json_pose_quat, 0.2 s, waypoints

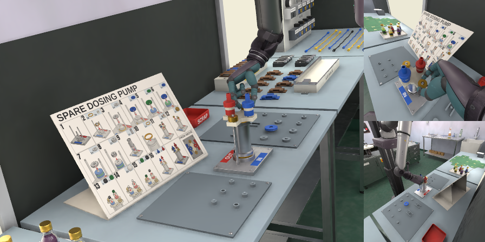R 491 -44 965, -24 41 -88, 85 53 2, 13, tips 17 25 124, 16 62 124, 6 44 63, -10 42 57, -21 41 52. Base. Camera -12 1119 1369, 50 -80 -32, -86 -49 -13
{"arm": {"position": [0.491, -0.044, 0.965], "rotation": [0.209, -0.471, -0.848, -0.125], "gripper": 0.013, "thumb": [0.017, 0.025, 0.124], "index": [0.016, 0.062, 0.124], "middle": [0.006, 0.044, 0.063], "ring": [-0.010, 0.042, 0.057], "little": [-0.021, 0.041, 0.052]}, "base": [0.000, 0.000, 0.000]}

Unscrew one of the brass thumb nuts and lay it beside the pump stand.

{"arm": {"position": [0.489, -0.047, 0.965], "rotation": [0.230, -0.301, -0.922, -0.078], "gripper": 0.000, "thumb": [0.016, 0.038, 0.121], "index": [0.017, 0.055, 0.122], "middle": [0.006, 0.045, 0.062], "ring": [-0.010, 0.041, 0.057], "little": [-0.021, 0.041, 0.051]}}
